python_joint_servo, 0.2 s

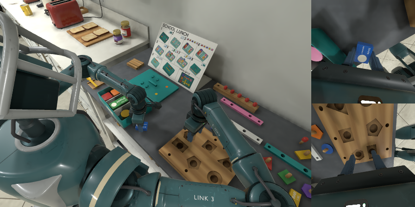R joints 105 70 -97 120 -82 93 155, 380 -297 129, 0 1 -100, -96 27 0, 49. L joints 89 8 -96 103 88 -84 -149, 351 -45 45, -1 0 -100, -90 -43 0, 41. Torso joints 375. Base. Camera -7 -372 730, 56 37 -74, 52 -85 -3
right.servo_j([1.825, 1.223, -1.699, 2.088, -1.433, 1.618, 2.711])
right.gripper.move(0.049)
left.servo_j([1.559, 0.146, -1.674, 1.804, 1.540, -1.471, -2.609])
left.gripper.move(0.041)
torso.move(0.375)
base.move(0.000, 0.000, 0.000)

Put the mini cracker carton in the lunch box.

right.servo_j([1.829, 1.221, -1.696, 2.087, -1.429, 1.623, 2.713])
left.servo_j([1.620, 0.193, -1.615, 1.812, 1.615, -1.524, -2.627])
left.gripper.move(0.036)
torso.move(0.373)
